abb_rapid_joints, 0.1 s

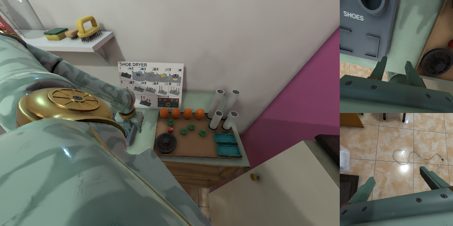R joints -21 -5 51 32 122 22 114, -203 -389 499, -41 -35 -84, -84 49 21, 110. L joints 58 108 -98 139 79 -63 102, 184 425 885, -2 -1 -100, 73 -69 -1, 45. Torso joints 356. Base. Head 50 49. Camera 110 60 1390, 43 50 -75, 76 -65 0
T_ROB_R: MoveAbsJ [-21.1,-4.8,50.7,32.3,121.8,21.7,114.3], vmax, fine, tool0;
T_ROB_R: g_MoveTo 110.0;
T_ROB_L: MoveAbsJ [58.0,108.5,-97.5,138.8,79.5,-63.1,102.2], vmax, fine, tool0;
T_ROB_L: g_MoveTo 45.3;
Set_torso [355.7];
Set_base [0.0,0.0,0.0];
Set_head [49.7,48.7];

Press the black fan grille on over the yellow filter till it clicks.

T_ROB_L: MoveAbsJ [58.0,96.9,-93.8,138.8,79.7,-71.7,111.7], vmax, fine, tool0;
T_ROB_L: g_MoveTo 48.3;
